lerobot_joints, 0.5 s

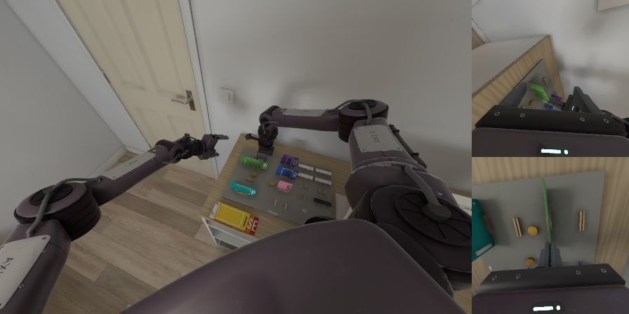R joints 78 52 -106 73 -63 0 68, 514 -375 88, 0 1 -100, 69 -72 0, 1. L joints 72 2 -104 51 -15 16 -24, 622 -196 184, 24 -80 -56, 6 -56 83, 96. Torso joints 901. Base. Head -26 52. Camera 126 -36 755, 56 -27 -79, -44 -90 0
{"right_j1.pos": 77.5, "right_j2.pos": 52.1, "right_j3.pos": -105.7, "right_j4.pos": 72.7, "right_j5.pos": -63.0, "right_j6.pos": 0.1, "right_j7.pos": 68.0, "right_grip.pos": 1, "left_j1.pos": 72.4, "left_j2.pos": 2.2, "left_j3.pos": -103.6, "left_j4.pos": 51.3, "left_j5.pos": -15.1, "left_j6.pos": 16.0, "left_j7.pos": -24.0, "left_grip.pos": 87, "t1.pos": 900.7, "forward.pos": 0.0, "left.pos": 0.0, "turn_left.pos": 0.0, "pan.pos": -25.8, "tilt.pos": 51.5}

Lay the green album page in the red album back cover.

{"right_j1.pos": 80.3, "right_j2.pos": 55.7, "right_j3.pos": -102.8, "right_j4.pos": 76.2, "right_j5.pos": -67.9, "right_j6.pos": 3.2, "right_j7.pos": 69.9, "right_grip.pos": 0, "left_j1.pos": 72.4, "left_j2.pos": 2.2, "left_j3.pos": -103.6, "left_j4.pos": 51.4, "left_j5.pos": -15.1, "left_j6.pos": 15.9, "left_j7.pos": -24.0, "left_grip.pos": 87, "t1.pos": 900.7, "forward.pos": 0.0, "left.pos": 0.0, "turn_left.pos": 0.0, "pan.pos": -25.8, "tilt.pos": 51.5}
